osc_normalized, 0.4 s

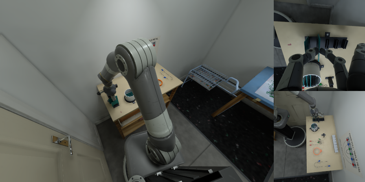R 547 232 91, 11 4 -99, 95 30 11, 0, tips 0 -13 175, 30 120 161, 0 8 178, -30 124 158. Camera 14 138 777, 62 -16 -77, -25 -97 0

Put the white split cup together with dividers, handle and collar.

[0.000, -0.004, 0.143, 0.000, 0.000, 0.000, 1.00, 0.000, 0.079, -0.047, 0.000, -0.071, 0.056, 0.000, -0.109, -0.089, 0.000, -0.057, 0.043]
